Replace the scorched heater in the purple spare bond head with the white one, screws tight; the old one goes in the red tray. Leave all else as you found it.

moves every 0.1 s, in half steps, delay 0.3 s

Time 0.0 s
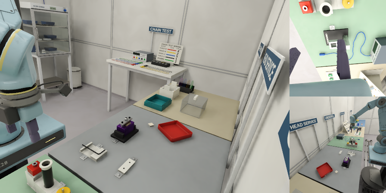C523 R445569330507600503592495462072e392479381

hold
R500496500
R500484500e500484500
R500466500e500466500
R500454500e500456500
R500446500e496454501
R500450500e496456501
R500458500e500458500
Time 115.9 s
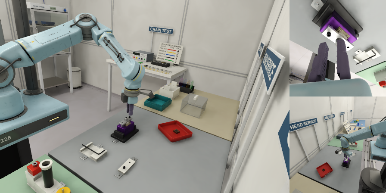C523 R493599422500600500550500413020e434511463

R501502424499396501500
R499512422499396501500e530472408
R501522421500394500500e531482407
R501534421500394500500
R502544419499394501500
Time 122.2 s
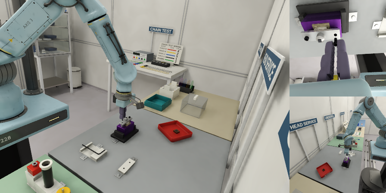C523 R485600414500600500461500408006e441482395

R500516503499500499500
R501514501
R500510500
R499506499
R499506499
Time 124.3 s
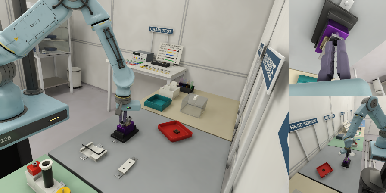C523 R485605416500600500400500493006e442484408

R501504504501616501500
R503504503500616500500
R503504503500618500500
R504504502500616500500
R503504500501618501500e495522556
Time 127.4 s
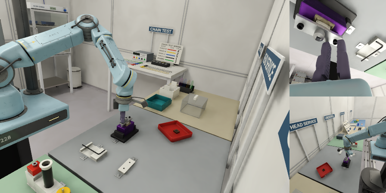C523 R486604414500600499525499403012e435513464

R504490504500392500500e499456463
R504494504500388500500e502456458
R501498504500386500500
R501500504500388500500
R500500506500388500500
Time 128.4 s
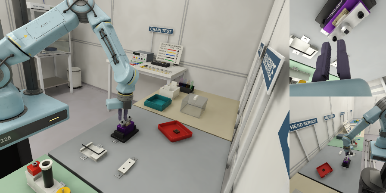C523 R487602416500600500591500541012e437492442

R493500501500388500500e505480455
R493500501500388500500
R493500498500388500500
R494500497500388500500
R496500498500388500500
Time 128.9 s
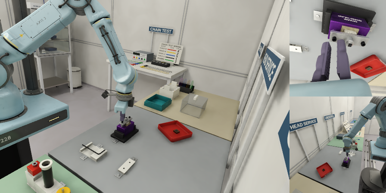C523 R486602417500600500510500600012e438486430

R497500497500390500500
R497500494500388500500e505494458
R497500494500388500500
R497504494500388500500
R499508493500388500500
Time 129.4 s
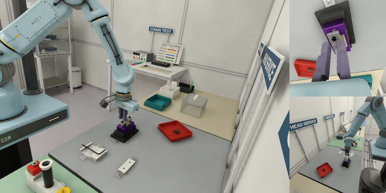C523 R484602416500600500412500548012e439482416

R502512493500398500500
R502512496500414500500
R503510497500436500500
R503506500500460500500
R503502503500478500488
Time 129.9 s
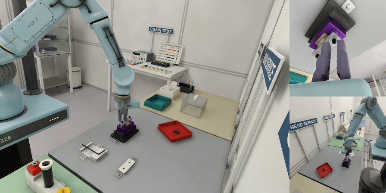C523 R484604415500600500412500452012e442483404

R501500501
hold
hold
hold
hold
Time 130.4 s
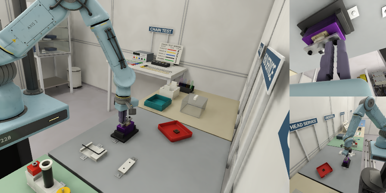C523 R485605415500600500429500430007e443484400

R499502499500526500500
R497502500500570500500e494498532
R499502501500600500500
R499502501500610500500
R499502501500614500500
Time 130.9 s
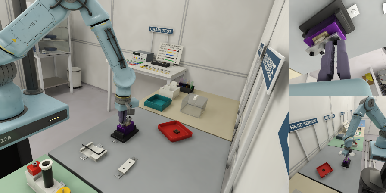C523 R485605415500600500419500441006e443484401

R499502501500614500500
R500502503500612500500e495504554
R500502503499614501500
R500502503499614501500
R500502503501614501500
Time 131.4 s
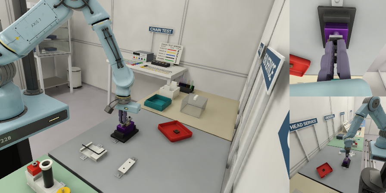C523 R485605416501600500407500537006e442484412

R501502501501614501500
R501502501500612500500e493516555
R501502501500612500500
R501502501501614501500
R501502501501612501500
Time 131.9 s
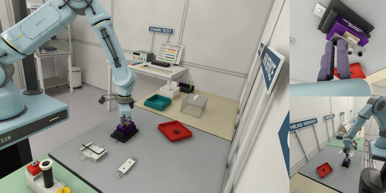C523 R486605416500600500485500599006e440486424

R501502501501612501500e493528558
R501502499500612500500
R501502499500612500500
R501502499501612499500
R501502499501612499500
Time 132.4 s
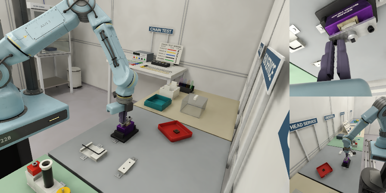C523 R486605416500600500577500563006e438491438

R501502499500612500500e495542551
R501502499500612500500
R500502497501612499500
R499502499501614499500e494546544
R499502499500614497500
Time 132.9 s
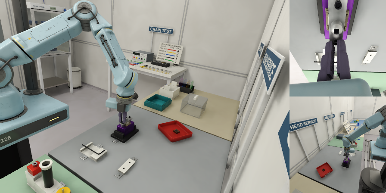C523 R486605415499600500594501466006e437500452

R499502499499612499500
R499502499500602500500
R499502499500584500500
R500502500499556499500
R501502499499526499500
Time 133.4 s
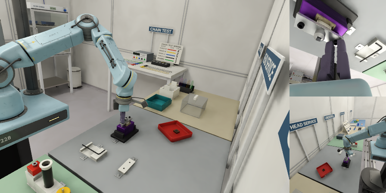C523 R486605414499600500519500402006e435512463

hold
hold
R501502499500500500510
R501502499500500500506
hold
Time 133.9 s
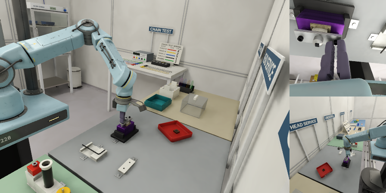C523 R485605414500600500485500401006e434517466

hold
R500498503499494499500e497504506
R501494501500472500500e499490496
R503490500500444500500
R504488496500418500500
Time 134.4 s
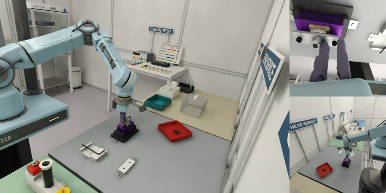C523 R485605414500600500485500401015e435518466

R506486500500398500500
R506492503500388500500
R506496503500388500500e505454461
R504500504500388500500
R503500506500386500500
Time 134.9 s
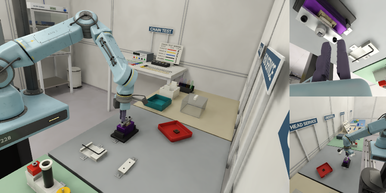C523 R486602414500600500551500414012e435509461

R501500504500388500500
R500498506499388501500e503466456
R500500506499386501500
R498500507500388500500
R498498504500388500500
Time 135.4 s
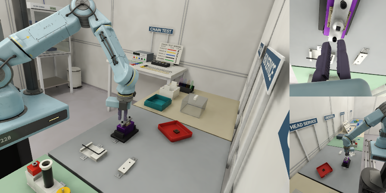C523 R487602415500600500600500503012e436497449

R496498504500388500500e505474455
R494500503499388501500
R493502501499388501500
R493500501500388500500
R494500500500388500500
